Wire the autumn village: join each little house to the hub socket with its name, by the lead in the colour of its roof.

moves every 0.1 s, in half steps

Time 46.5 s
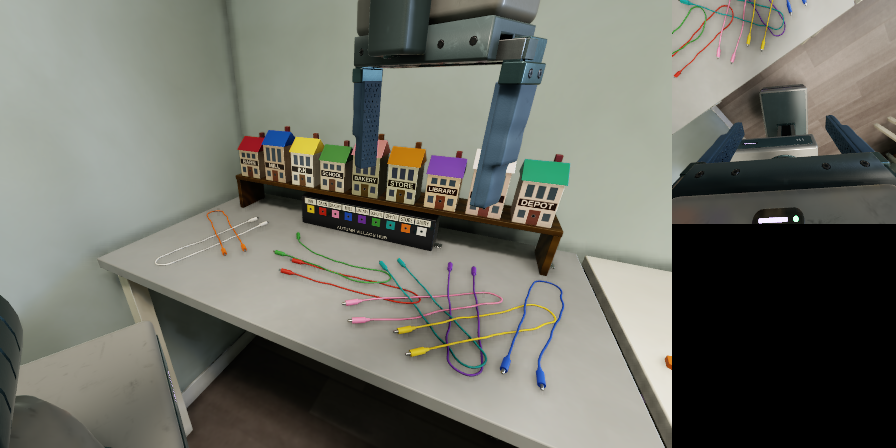C525 R514520312500600501559500419110e443438265

hold
B500500503
B500500512
B500500526
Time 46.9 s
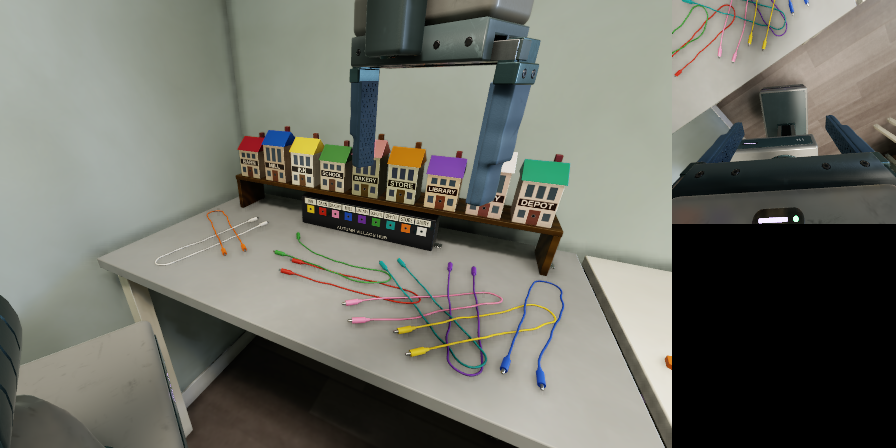C525 R513520314500600501561500421110e443438265

B500500540
R498500501 B500500550
B500500558
B500500565
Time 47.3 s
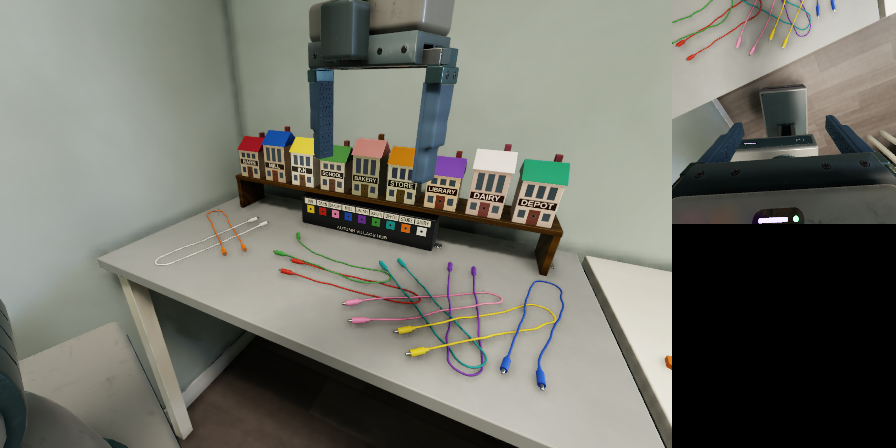C525 R504520326500600500572500431110e442438266

B500500572
R498500501 B500500576
B500500578
B500500577
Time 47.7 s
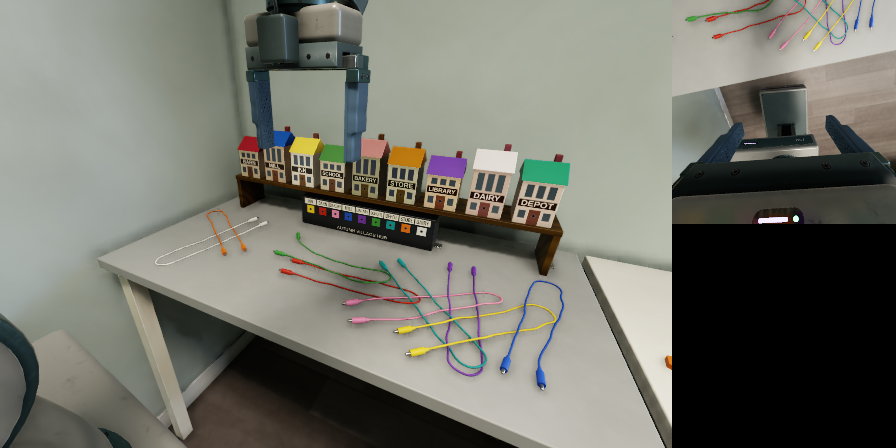C525 R487520340500600500586500449110e441438268

B500500575
B500500570
B500500563
B500500555
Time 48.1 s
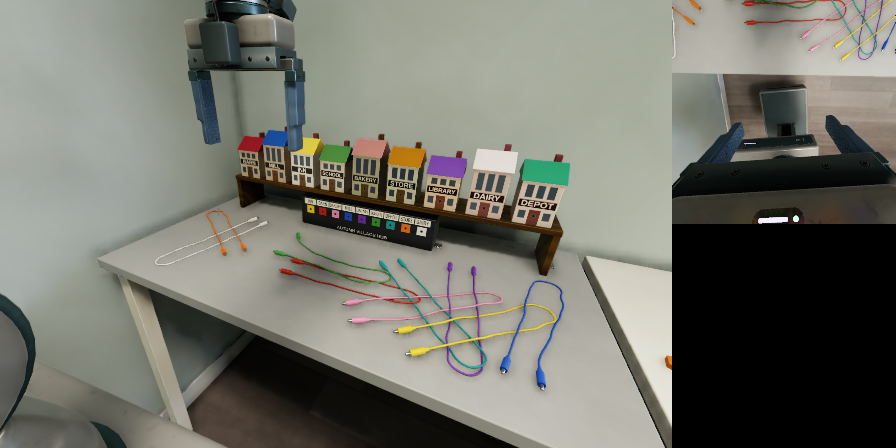C525 R470520349500600500595500468110e439438269

B500500545
R502500499 B500500534
B500500521
R503500500 B501500509
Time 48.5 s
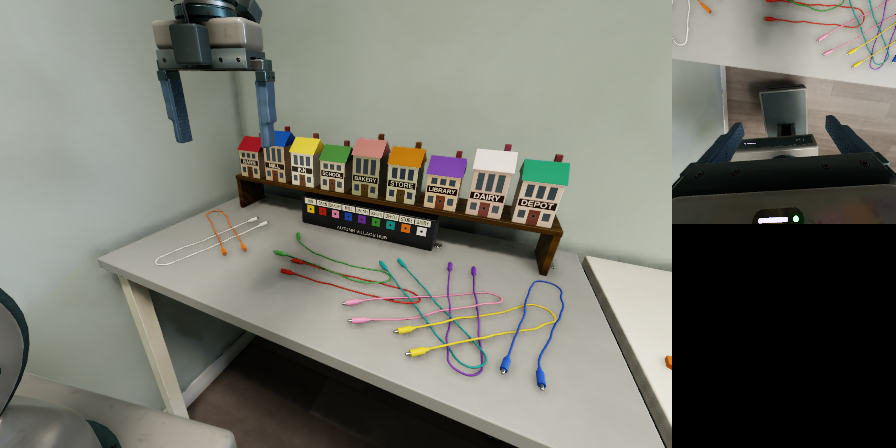C525 R462520351500600500597500477110e438438270

R503500500 B508500501
B521500501
B537500503
B548500505
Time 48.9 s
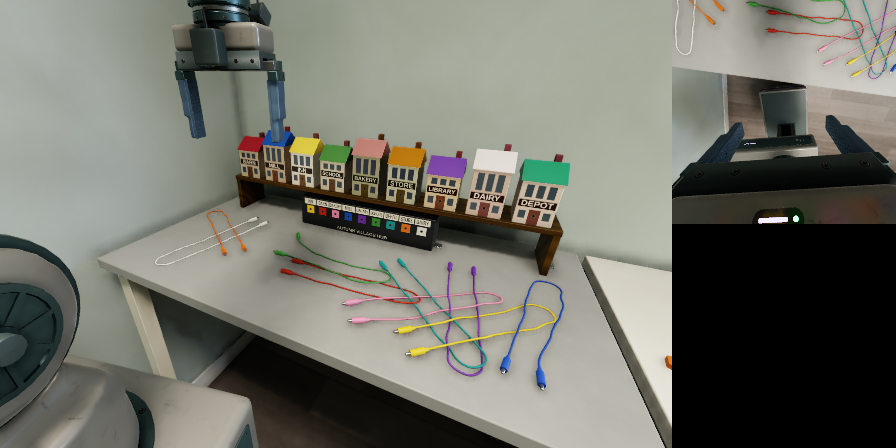C525 R464520362500600501597500477110e440438278

B553500506
B552500506
B544500506
B531500504
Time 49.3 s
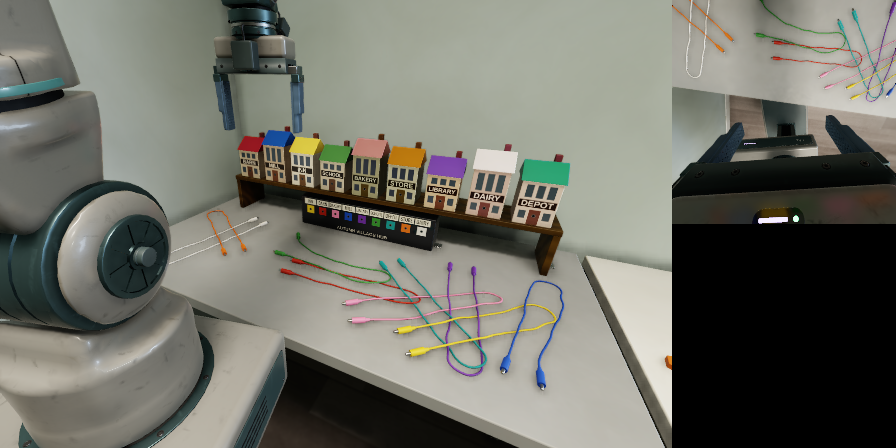C525 R467520382500600500598500478110e445438299

B514500502
hold
hold
hold
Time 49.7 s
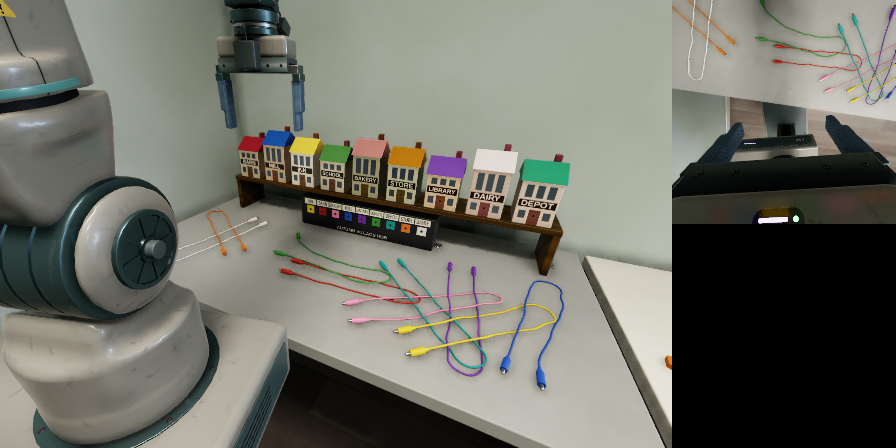C525 R467520385500600500598500479110e446438303

hold
hold
hold
R500502500
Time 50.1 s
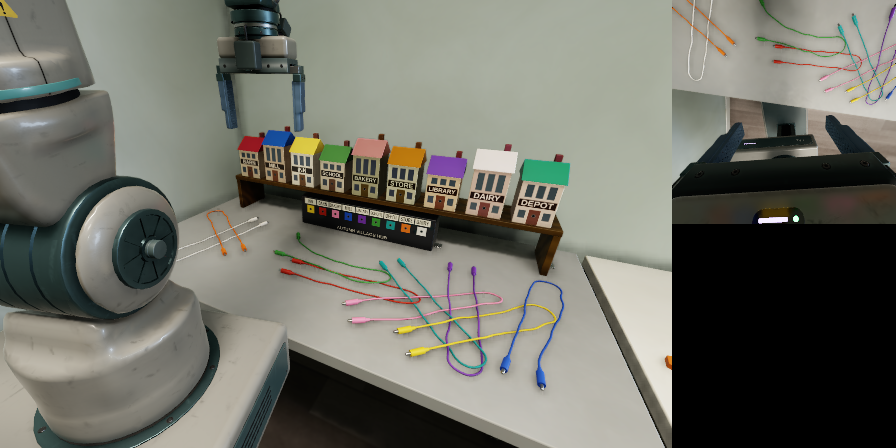C525 R467520385500600500598500479110e446438303

R500508500e500508500
R500516500e500518500
R500524500e500526500
R500534500e500534500
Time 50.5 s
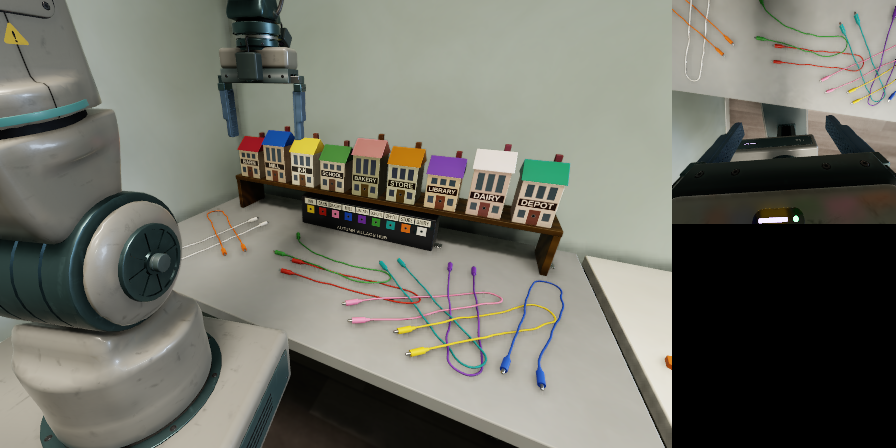C525 R468525385500600500598500479110e446441303

R500544500e500540500
R500550500e500542503
R500548500e501542502
R500544500e501542502
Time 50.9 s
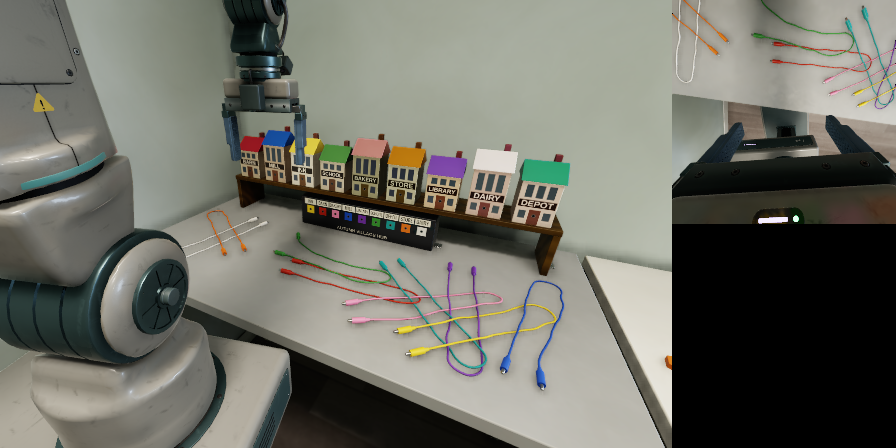C525 R467535385500600500598500479110e446450303

R500542500e500542500
R500542500e500542500
R500542500e500542500
R500542500e500542500
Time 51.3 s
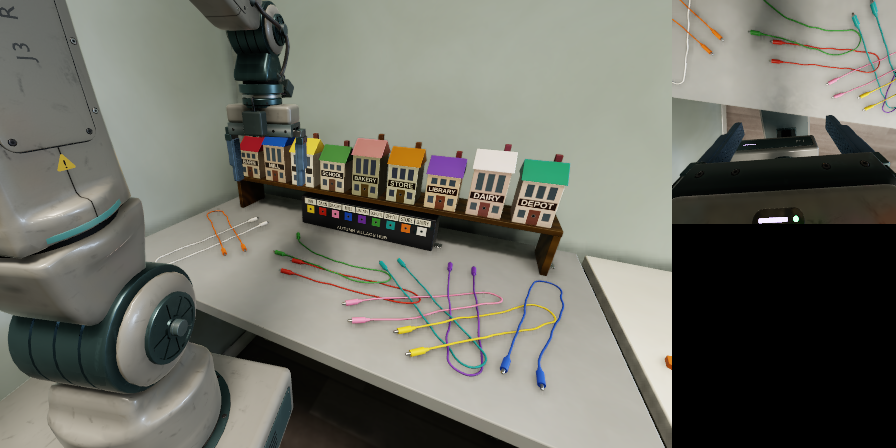C525 R467545385500600500598500479110e446459303

R500540500e500542500
R500540500e500542500
R500538500e500542500
R500540500e500542500
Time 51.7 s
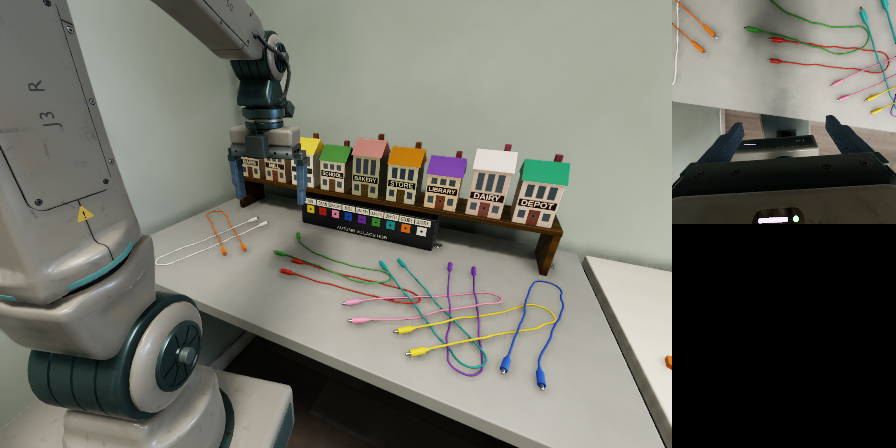C525 R467553385500600500598500479110e446468303

R500544500e500542500
R500542500e500542500
R500540500e500542500
R500540500e500542500
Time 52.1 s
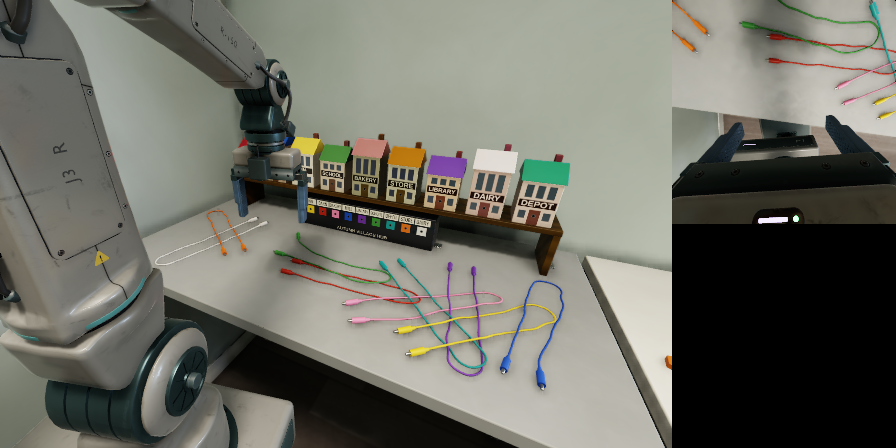C525 R467563385500600500598500479110e446477303

R500542500e500542500
R500540500e500542500
R500540500e500542500
R500540500e500542500
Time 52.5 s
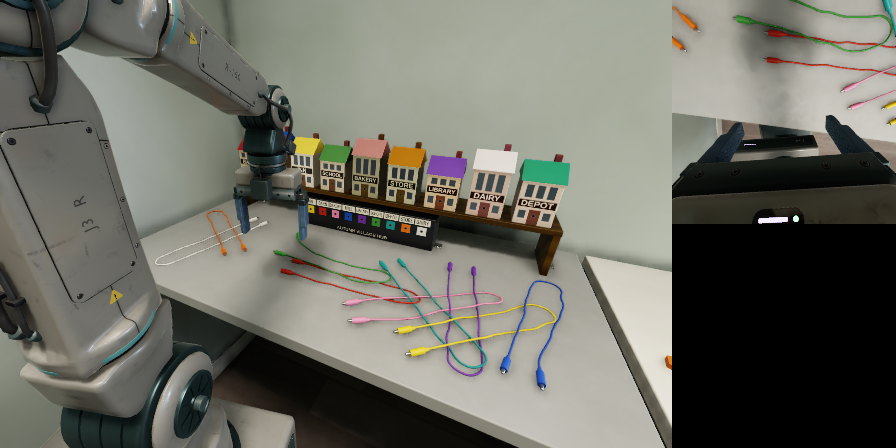C525 R467572385500600500598500479110e446486303

R500542500e500542500
R500540500e500542500
R500536500e499542498
R500528500e500540497
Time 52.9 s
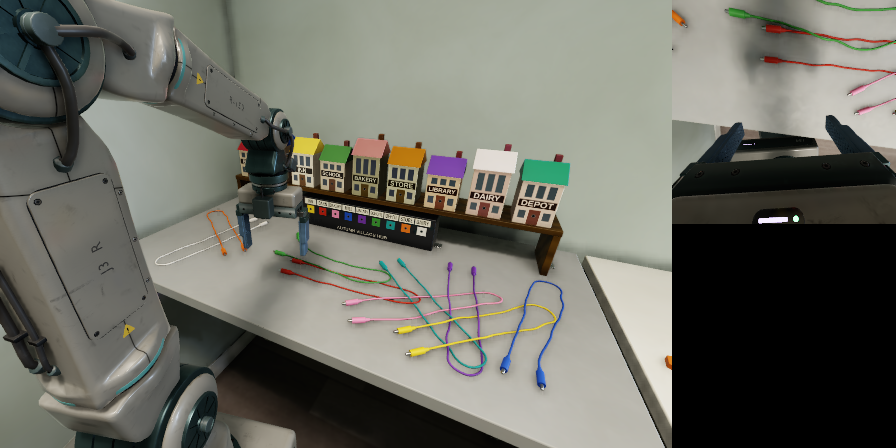C525 R467580385500600500598500479110e446496303

R500518500e500526497
hold
hold
hold
hold
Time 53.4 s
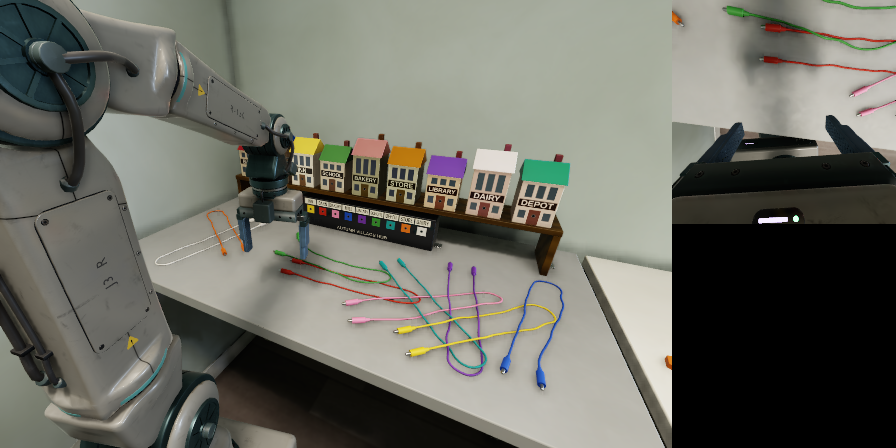C525 R467581385500600500598500479110e446499303

R504486502504498499500
R511472505509494499500
R529466514513488498500
R551470528518486497500
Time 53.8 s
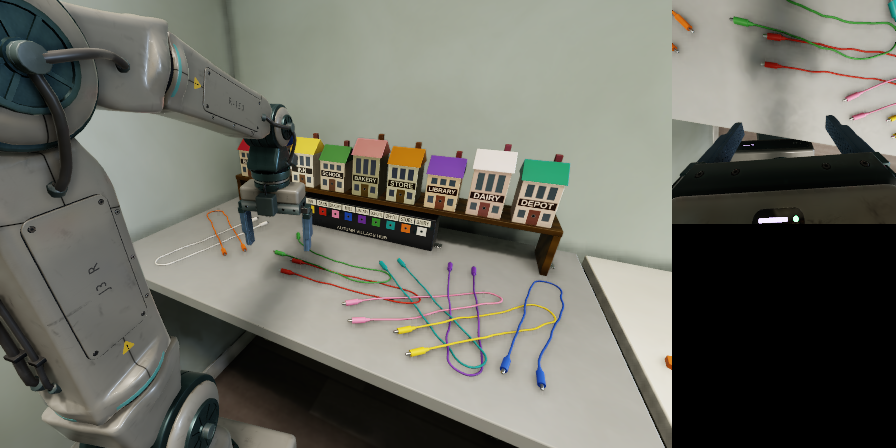C525 R469577386500600505598501482110e446499300

R572486540522484497500
R585504545522484497460
R590516549522484497460
R590522549523484498460
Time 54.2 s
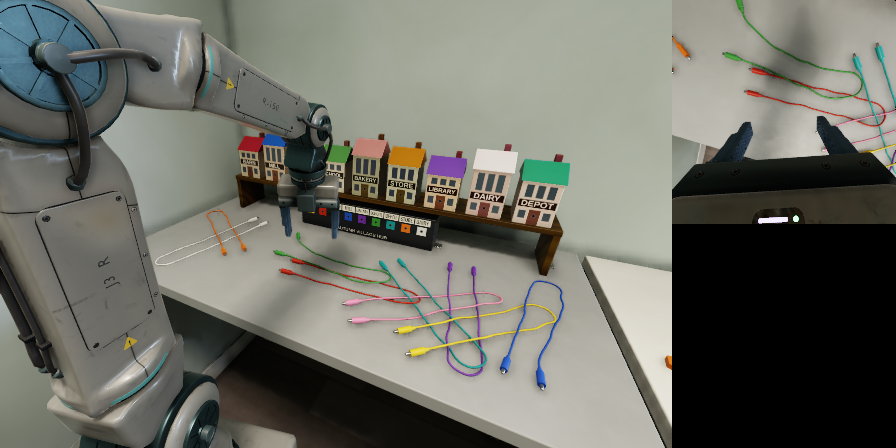C525 R488576396501597522600500496072e448499307

R589526548524484500460
R589530548524484500462
R586534547524484500500
R586536547523484501500
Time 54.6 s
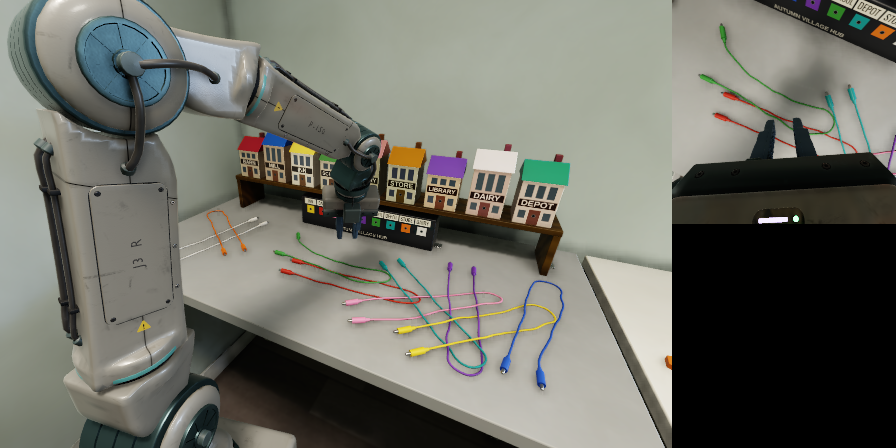C525 R507582406496592539600500508023e453500321

R584542547523484501500
R580546544524484503500
R567546536524484503500
R551544528522484504500
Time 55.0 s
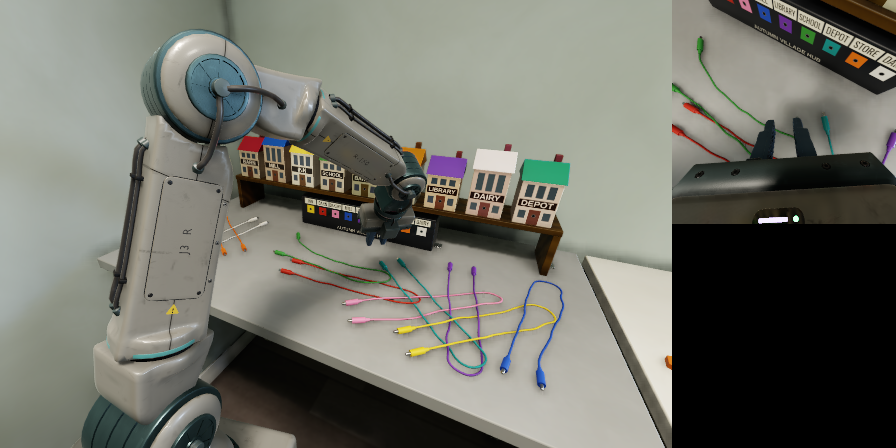C525 R524592415489584553598500520023e465506337

R529536517521486505500
R513528508518488505500
R501514502512492504500
R498504501
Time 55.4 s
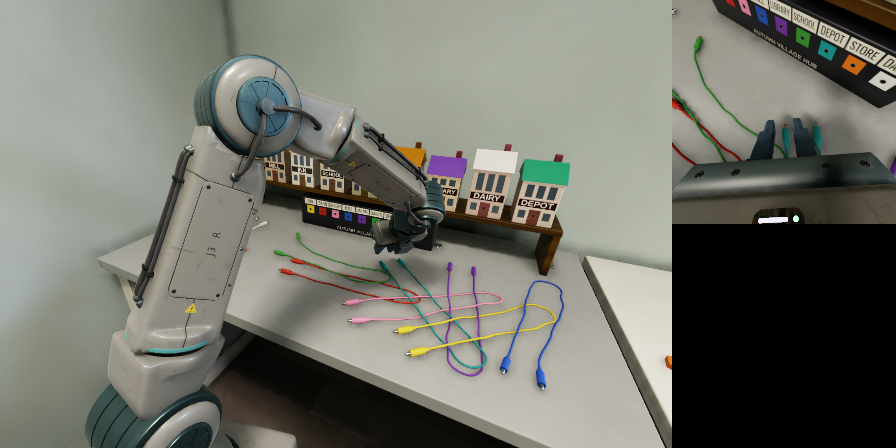C525 R528598418481577562596500529023e474509341

hold
hold
R503512493499500498500
R504524485
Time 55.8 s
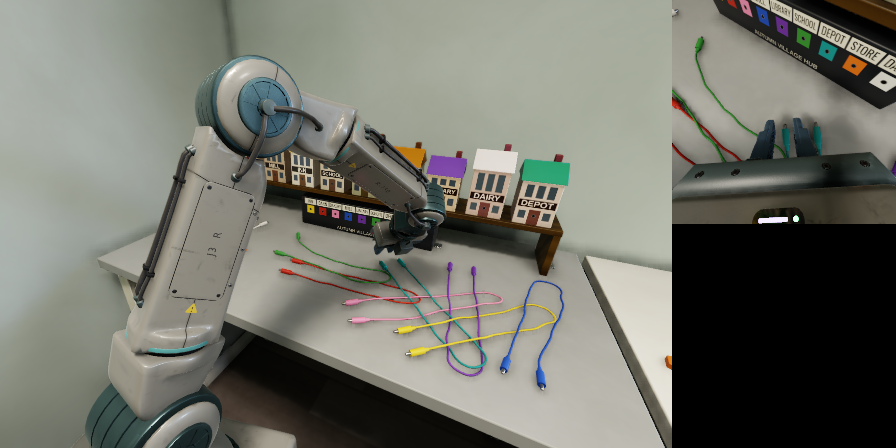C525 R528598417482577562596500529023e474509342

R504532488
R503534491
R502530496
R500522497
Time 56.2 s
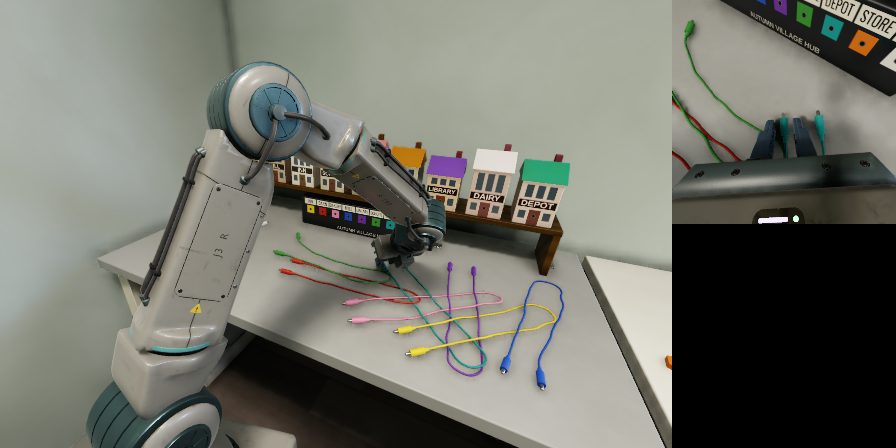C525 R529605415482577562596499529023e476511343

R497512500
hold
R500500500
R500500500500500500476
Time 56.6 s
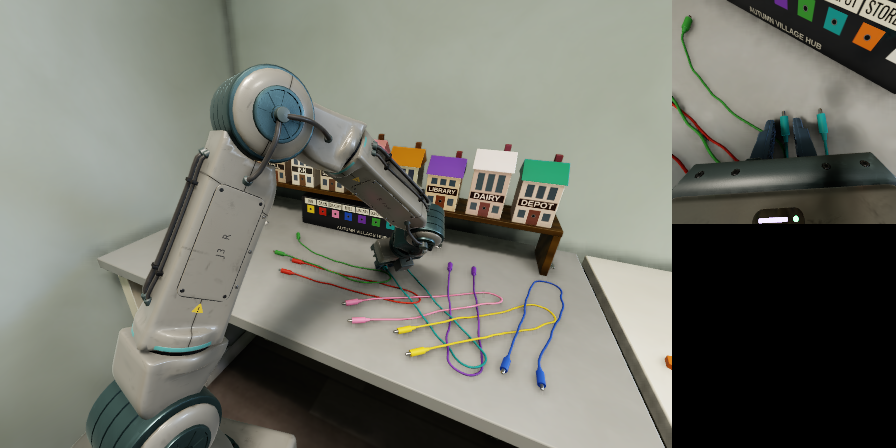C525 R529607415482577562596499529023e477511343

hold
hold
hold
hold
hold
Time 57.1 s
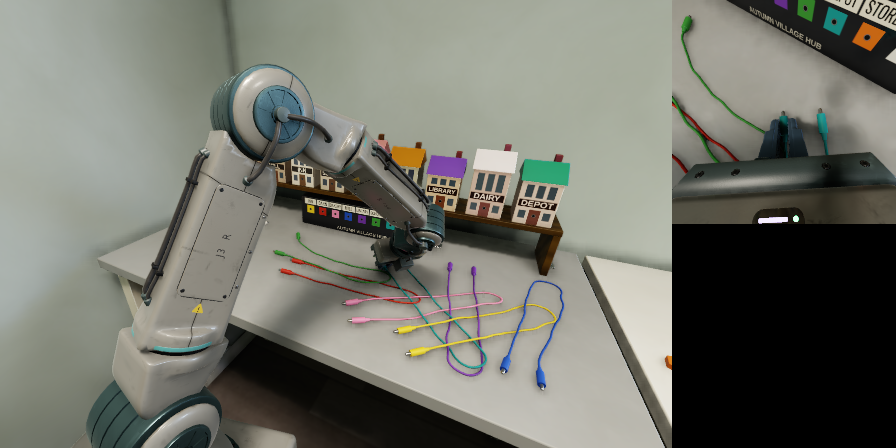C525 R529607415482577562596500529010e477511343

R501486502500504500500
R501468502500510500500
R498452501500520500500
R498444501500528500500
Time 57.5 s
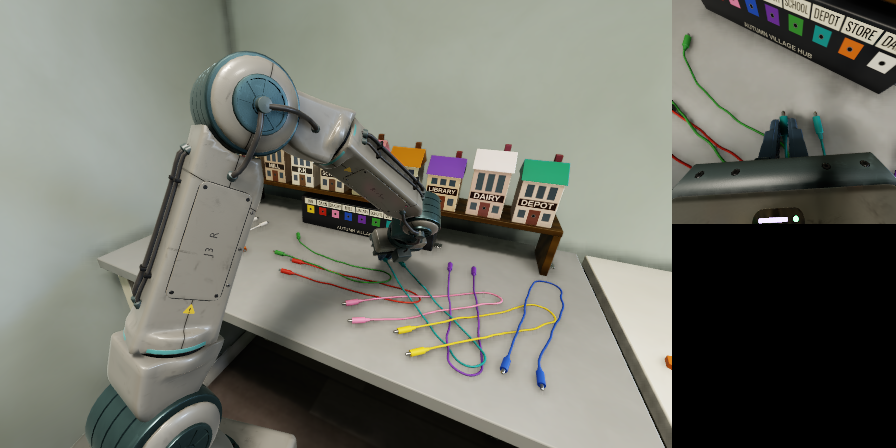C525 R529599415488577563598500518010e473509340

R497442507500532500500
R498446514500534500500
R496462529500534500500
R495478542500532500500
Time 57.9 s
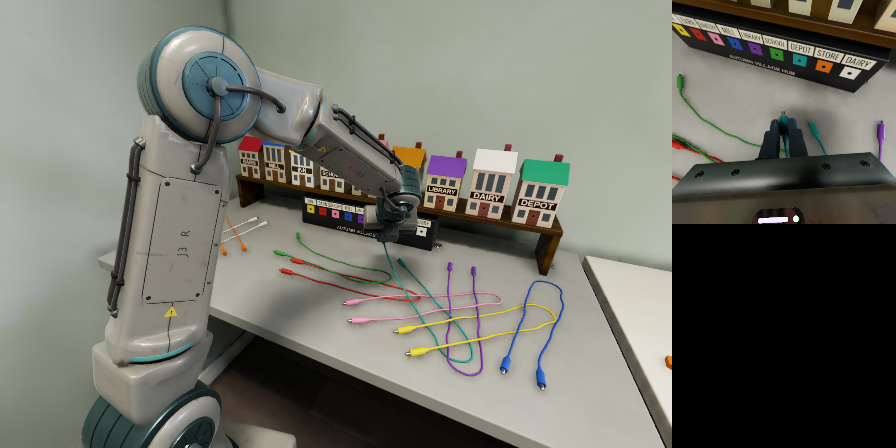C525 R528590420504577564600500493010e464504334

R501498550500532500500
R507512551502534499500
R512522552502534499500
R515522550500532500500
